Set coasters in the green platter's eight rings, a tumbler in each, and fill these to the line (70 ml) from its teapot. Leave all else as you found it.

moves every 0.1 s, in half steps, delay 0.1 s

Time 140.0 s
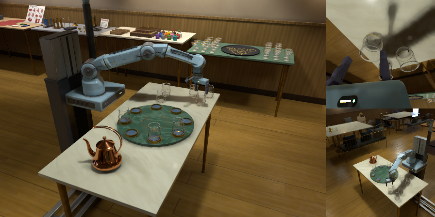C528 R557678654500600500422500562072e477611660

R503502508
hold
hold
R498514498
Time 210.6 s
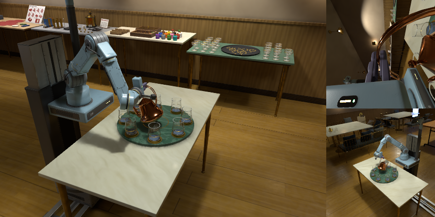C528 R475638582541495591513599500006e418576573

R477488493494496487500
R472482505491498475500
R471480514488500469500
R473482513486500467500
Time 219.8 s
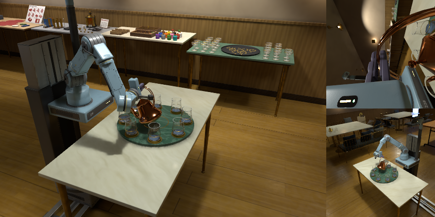C528 R471637580540493592518598499006e414577569

R471480512484496470500
R477484511486498469500
R487490506489500475500
R496494502494500485500
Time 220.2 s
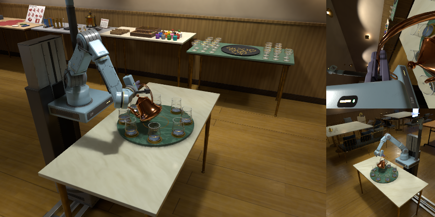C528 R466634583537496593537592489007e409573570

R510502497502500504500
R521508491509500521500
R527510489512500529500
R525508491513500527500
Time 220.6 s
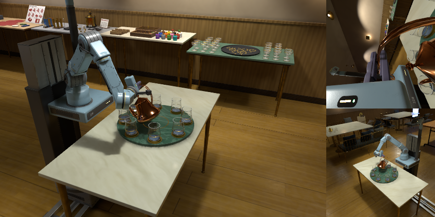C528 R469636582537496593529596493007e411574570

R515504494508500517500
R508502497503502508500
hold
R500496500500500498500
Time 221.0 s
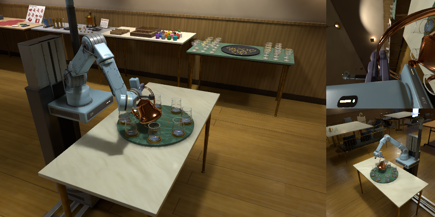C528 R472637580538496592516599498006e415577570

hold
hold
hold
hold
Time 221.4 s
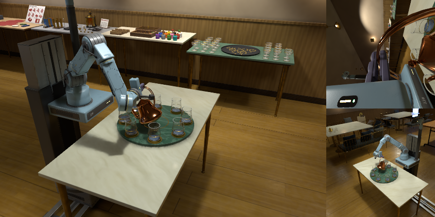C528 R472637580538495593517599498006e415577570

hold
hold
hold
hold
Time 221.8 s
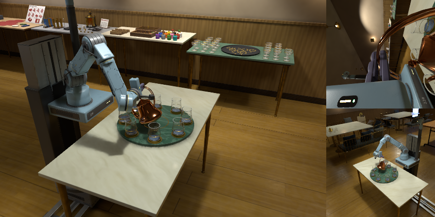C528 R472637580538496593516599498006e415577570

hold
hold
hold
hold
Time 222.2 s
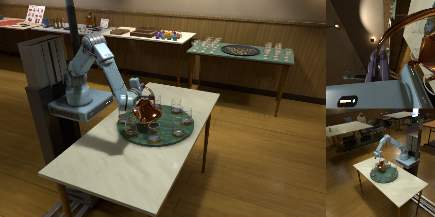C528 R472637580538496593516599498006e415577570

hold
hold
hold
hold
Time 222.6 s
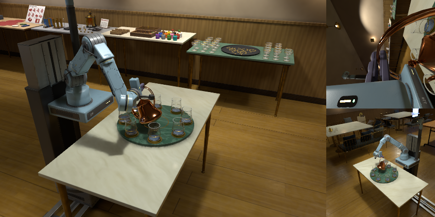C528 R472637580538496593516599498006e415577570

hold
hold
hold
hold
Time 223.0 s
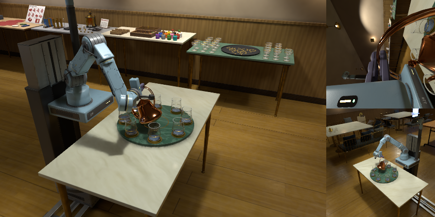C528 R472637580538496593516599498006e415577570

hold
hold
hold
hold
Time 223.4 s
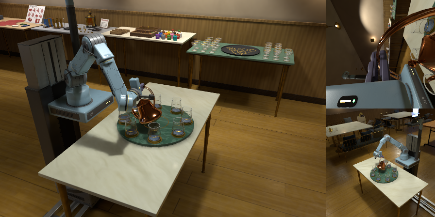C528 R472637580538496593516599498006e415577570

hold
hold
hold
R500478500500502498500
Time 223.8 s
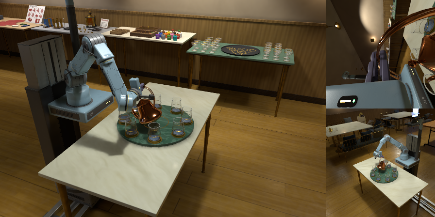C528 R472637580538496593516599498006e415577570

R500456498500504498500
R503436494500510498500
R506428487500518498500
R506434481500520498500
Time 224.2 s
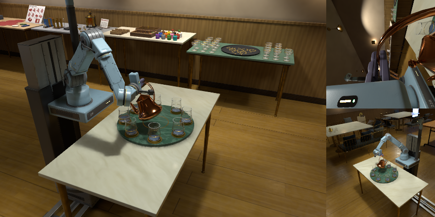C528 R473628579543496590515599498006e413572573

R505446475500522498500
R504460463500524498500
R498466454500526496500
R492474433500530498500
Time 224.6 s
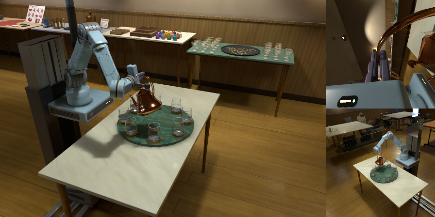C528 R474617572558496582515599495006e408565579

R488482415500534498500
R486492403500536498500
R484502403500538498500
R486518405500538500500
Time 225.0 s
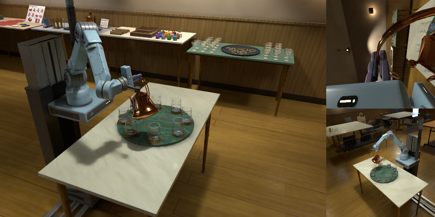C528 R471616551579495562513599491006e405565577

R487530409500538500500
R490546417500536498500
R491558427500532498500
R495564444500526498500
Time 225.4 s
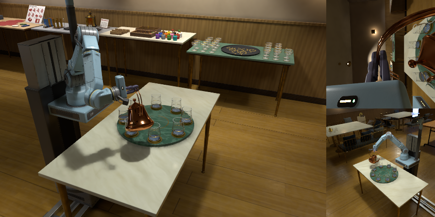C528 R468623535591495541511599488006e407569573

R498560464500518500500
R498546482500510500500
R498530496498504498500
R496508513487500496500
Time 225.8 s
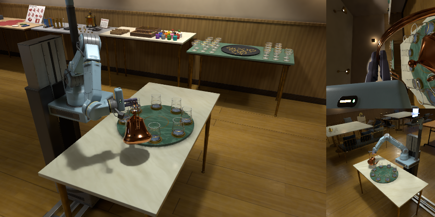C528 R468635527595495531509599487006e410577566

R493490527475500493500
R492480531469500490500
R493482527466500488500
R494488517464500488500
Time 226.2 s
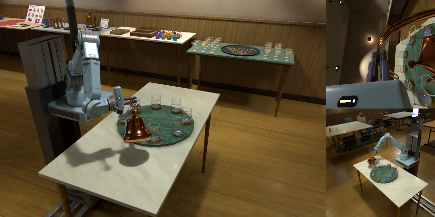C528 R466634533595495531514595471006e408574568

R495492511465500490500
R499494504469498492500
R499496504473498493500
R499496504479500494500
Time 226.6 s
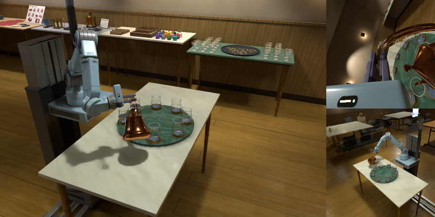C528 R466634534595497532520585451010e406572569

R499494504485500496500
R499494504490500497500
R498496502492500497500
R500496502
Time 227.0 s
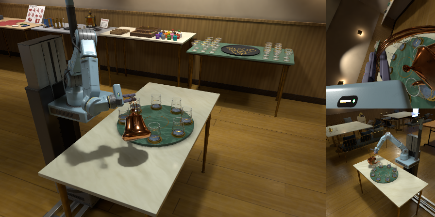C528 R465633535595498532521580444010e405571569

hold
R500496500496500499500
hold
hold
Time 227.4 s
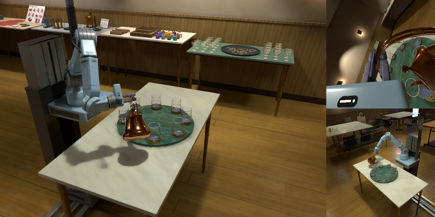C528 R465633535595497532522580443011e405571569

hold
hold
hold
hold
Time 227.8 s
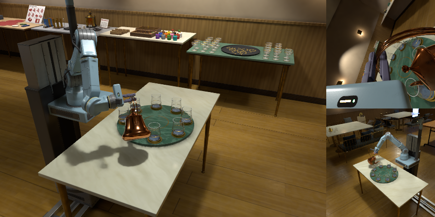C528 R465633535595497532522580443011e405571569

hold
hold
hold
R499494504496498497500
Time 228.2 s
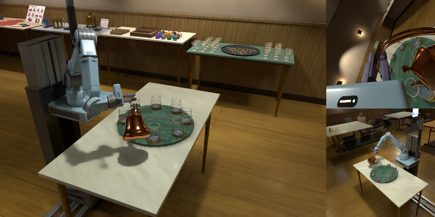C528 R465633535595497532522580443011e405571569

R499492506497498494500
R499494504
hold
hold
